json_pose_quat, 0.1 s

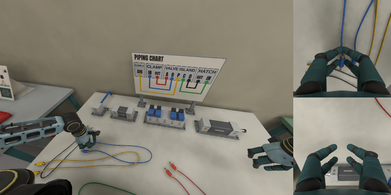R 332 -419 158, 0 0 -100, 0 100 0, 22, tips 19 -19 131, 19 19 131, -19 19 131, -19 -19 131. L 307 387 35, 0 0 -100, -98 -21 0, 0, tips 19 6 131, 19 -5 131, -19 -12 130, -19 12 131. Base. Head 11 43. Camera 133 16 629, 72 14 -68, 19 -98 0
{"right": {"position": [0.332, -0.419, 0.158], "rotation": [0.001, 0.000, -1.000, 0.000], "gripper": 0.022, "thumb": [0.019, -0.019, 0.131], "index": [0.019, 0.019, 0.131], "middle": [-0.019, 0.019, 0.131], "ring": [-0.019, -0.019, 0.131]}, "left": {"position": [0.307, 0.387, 0.035], "rotation": [0.000, -0.779, 0.627, -0.001], "gripper": 0.000, "thumb": [0.019, 0.006, 0.131], "index": [0.019, -0.005, 0.131], "middle": [-0.019, -0.012, 0.130], "ring": [-0.019, 0.012, 0.131]}, "base": [0.000, 0.000, 0.000], "head": [0.191, 0.751]}

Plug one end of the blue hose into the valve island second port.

{"right": {"position": [0.332, -0.420, 0.158], "gripper": 0.023, "thumb": [0.019, -0.020, 0.131]}, "left": {"position": [0.315, 0.351, 0.070], "rotation": [-0.003, -0.709, 0.705, 0.002], "thumb": [0.018, -0.021, 0.113], "index": [0.019, 0.034, 0.100], "middle": [-0.019, 0.025, 0.105], "ring": [-0.019, -0.026, 0.104]}}
